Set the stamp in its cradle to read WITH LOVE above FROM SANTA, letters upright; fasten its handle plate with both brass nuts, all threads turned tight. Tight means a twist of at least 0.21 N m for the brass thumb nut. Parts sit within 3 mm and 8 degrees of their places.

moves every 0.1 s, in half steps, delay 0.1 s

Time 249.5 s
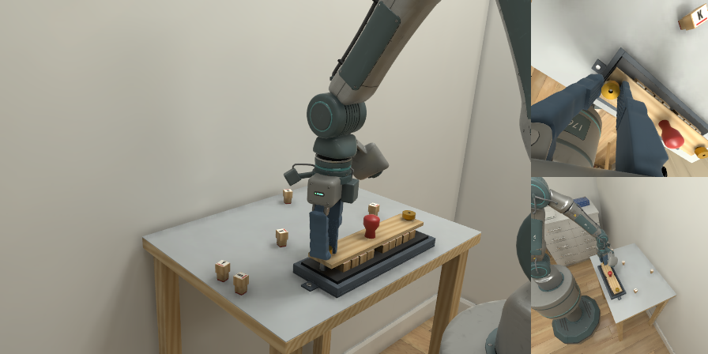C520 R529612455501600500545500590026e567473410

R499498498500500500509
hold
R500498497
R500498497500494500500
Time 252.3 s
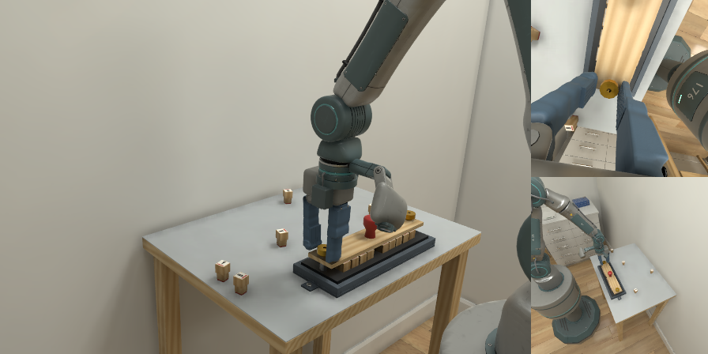C520 R531612449500600499575499434036e569472407

R504498512502404499500
R499498508500426500500
R498498504500458500500
R498498501500486500465
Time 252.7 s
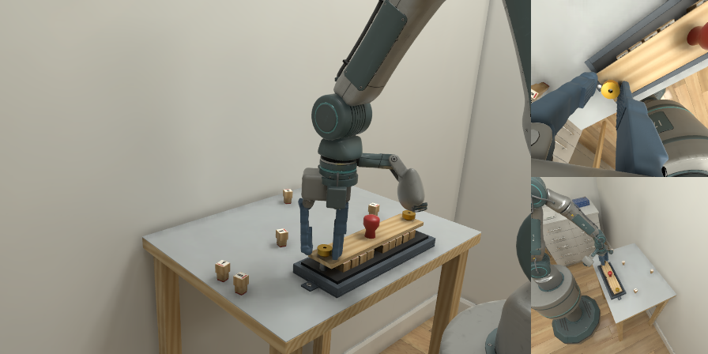C520 R531612452501600499600499491036e569472408

hold
hold
hold
R499498498501504502500
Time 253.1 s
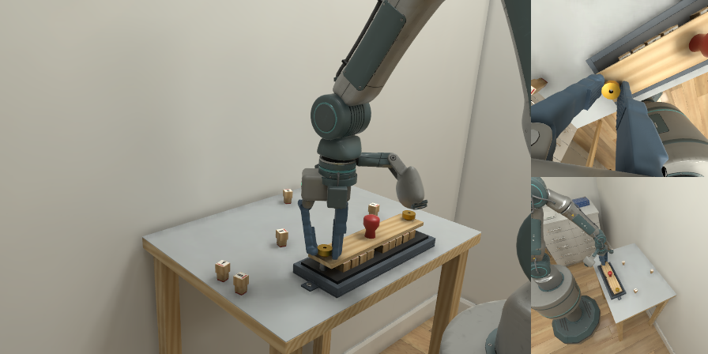C520 R531612452501600499600499493025e568472409

R499498496501528502500
R498498494501556502500
R496500491501586502500
R494500489500604500500
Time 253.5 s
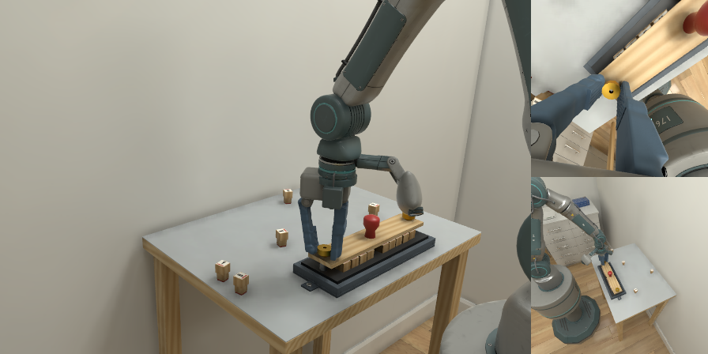C520 R531612451501600500594499467025e568472408

R492500489500614500500
R488500491501616502500
R488500494501616502500
R486500495501614502500
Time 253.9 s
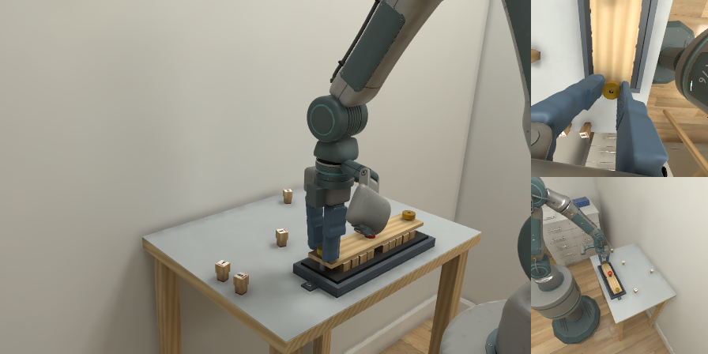C520 R529612449501600500539499408025e568472407

R487500500501614502500
R487500502501616502500
R486500505501616502500
R488498507501616502500
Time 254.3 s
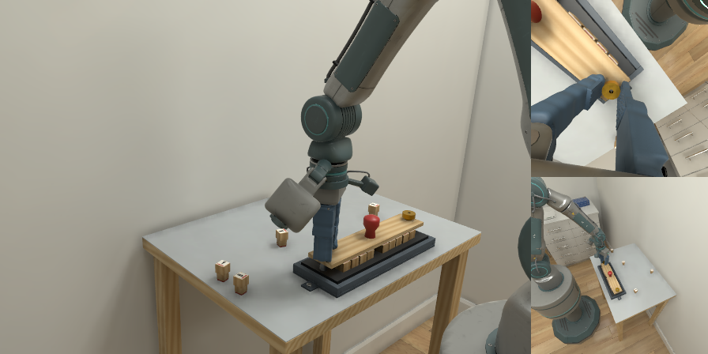C520 R527612449501600499458500409025e567473408

R490498510501614502500
R493500510501614502500
R494500512502616499500
R497500512502616499500
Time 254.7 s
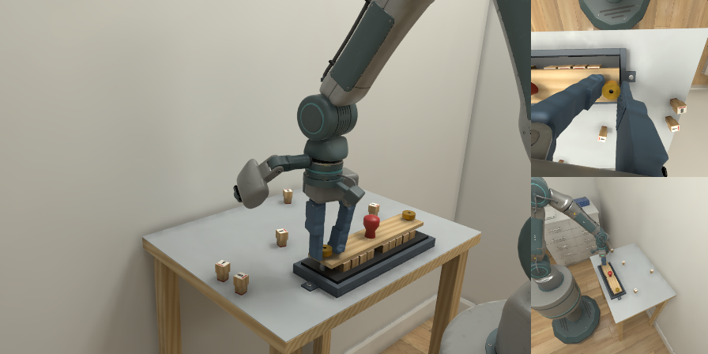C520 R525612451500600499405500470025e566473409

R500498513502616499500
R502498513503616500500
R507498512502616499500
R508498511502614499500
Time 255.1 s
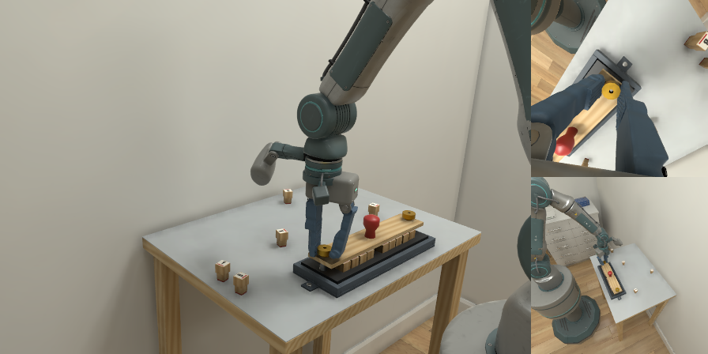C520 R525612454500600499414500551025e565474410

R510498507502614499500
R512500506502616499500
R512498503500616497500
R513498500500612497500
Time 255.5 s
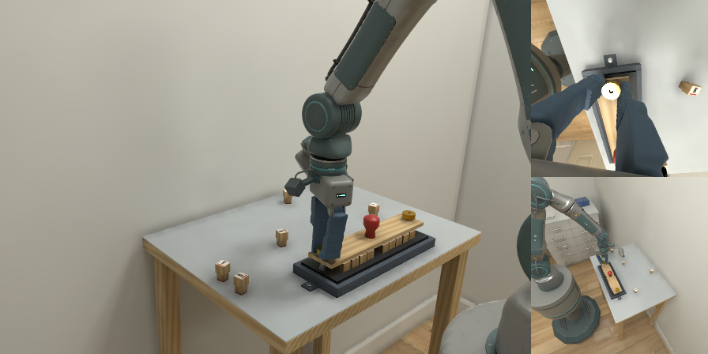C520 R527612455500600500480500598025e566474411

R512498499499596498500
R509498498500576500500
R506498498500544500500
hold
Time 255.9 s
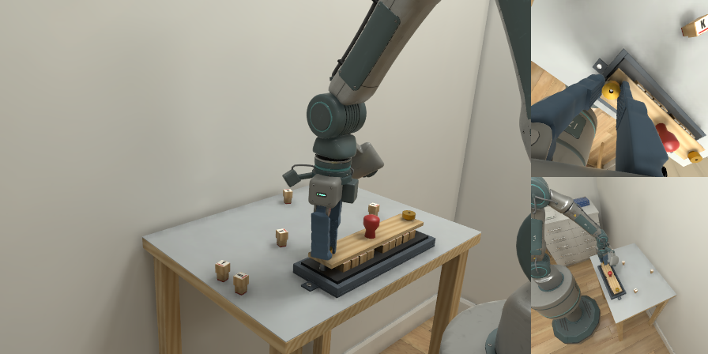C520 R529613455500600500542500591025e567473410

hold
hold
R500498500500500500510
hold
hold
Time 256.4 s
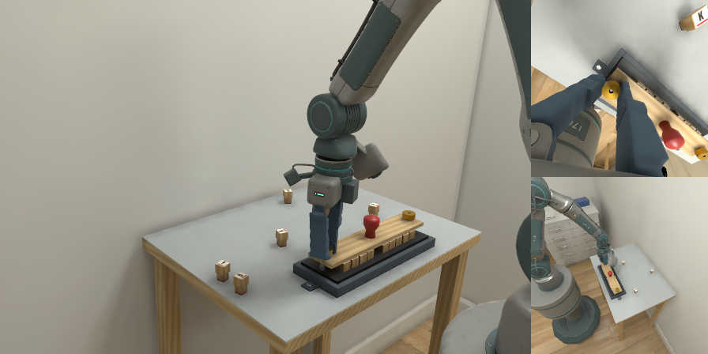C520 R529613455500600500544500590026e567473410

hold
R502498499500486500500
R499498506500460500500
R495498506500430500500
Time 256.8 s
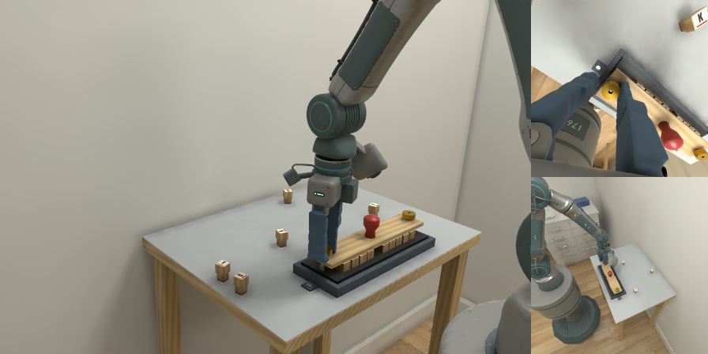C520 R529613455500600500541500591035e567473410

R488498504500404500500
R486498498500390500500
R485496496500386500500
R487496492501386502500
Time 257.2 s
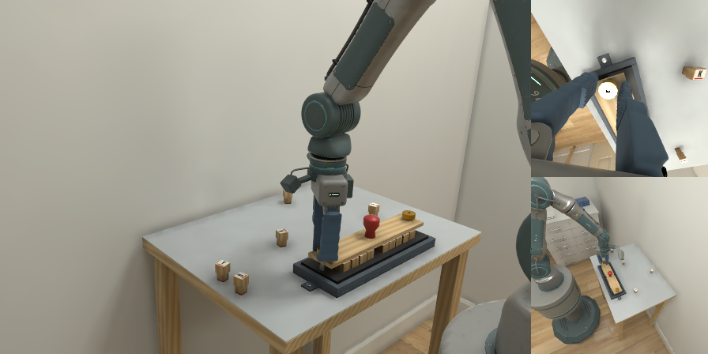C520 R527613456501600500479501598035e566474411

R489498488501386502500
R491498484501386502500
R491498484498386501500
R495498484498386501500
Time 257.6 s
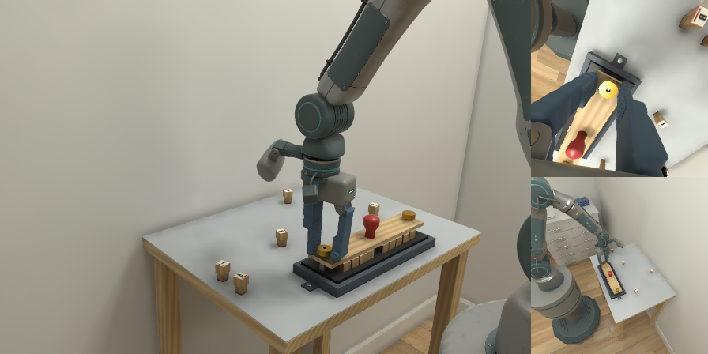C520 R524613454501600500413500550035e565474410

R500498483498386501500
R504496482501386502500
R507498482500386500500
R511498484500386500500
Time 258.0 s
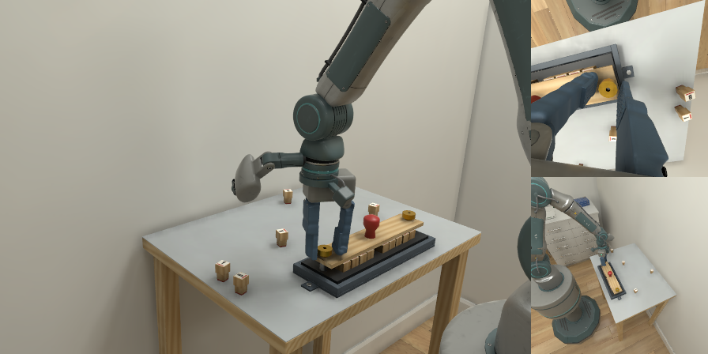C520 R524612451500600500405501469035e565473409

R513498488498386501500
R514498489498386501500
R517498492500386500500
R516498495500386500500
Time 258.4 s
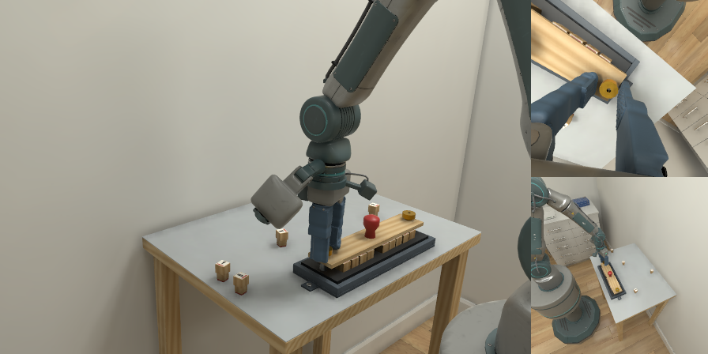C520 R526612448500600500459500409035e567472407

R517498500499386498500
R517498502499386498500
R516498505500386500500
R516498508500386500500
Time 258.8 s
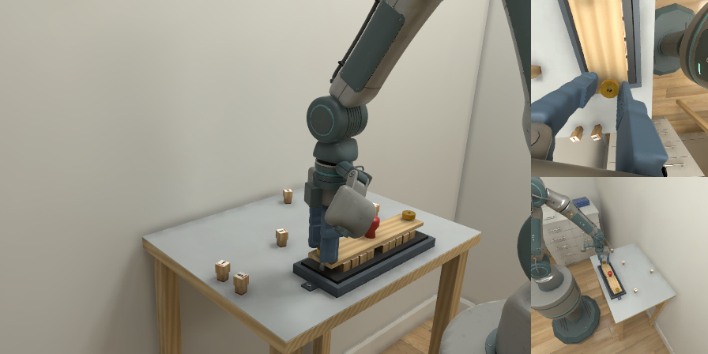C520 R529612448501600499539499408035e568472407

R513498510502386499500
R508498514502386499500
R505498514501386502500
R502498513500396500500
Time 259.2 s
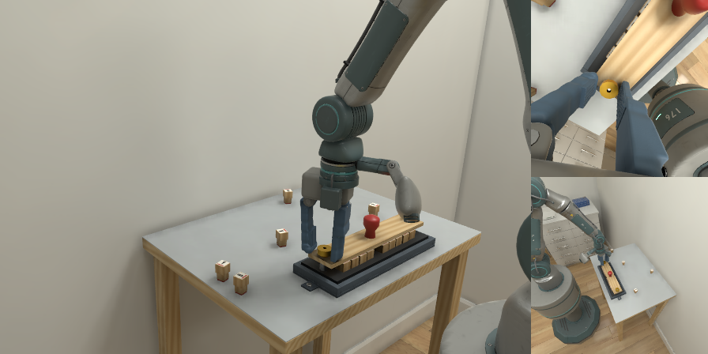C520 R532612451501600500595499467035e569472408

R497498510500414500500
R494498505502442499500
R496498501503472500500
R499498498501492502465
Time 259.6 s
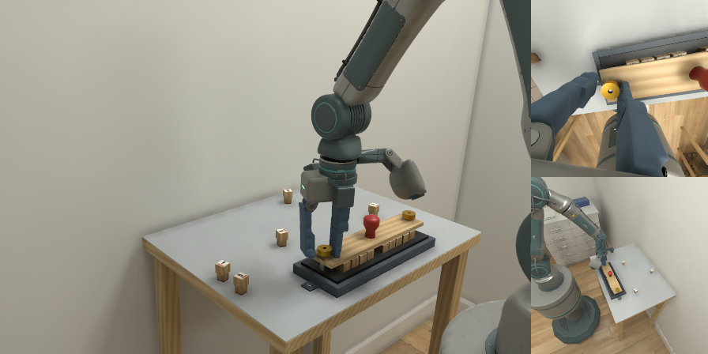C520 R531613453501600500596499529035e568473409

hold
R499498498500502500500
hold
R500498497500516500500
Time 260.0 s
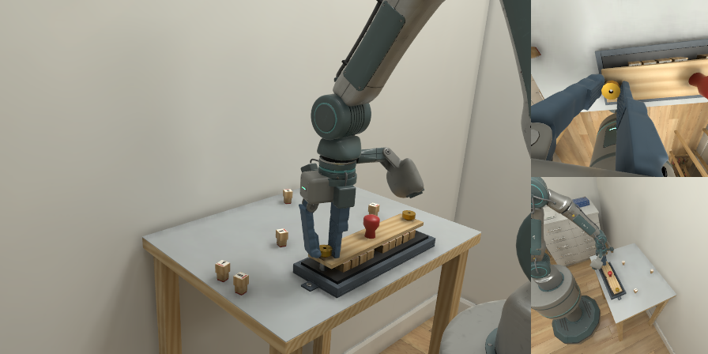C520 R531613453501600500595499532025e568473409

R501498494500542500500
R501498492500572500500
R499498488500596500500
R498498487500610500500
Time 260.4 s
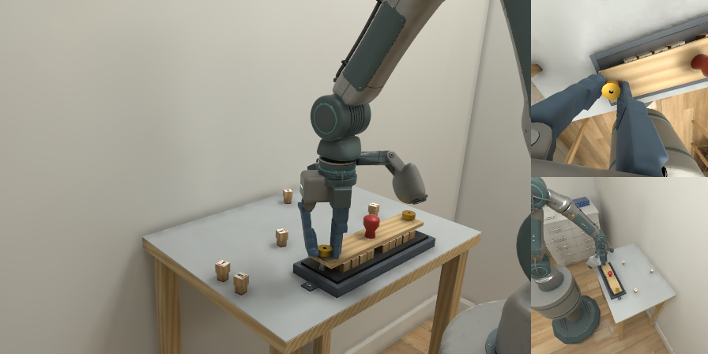C520 R531613452501600500600499505025e568472409

R495498486500614500500
R492498489500614500500
R490498490500614500500
R490498493500616500500
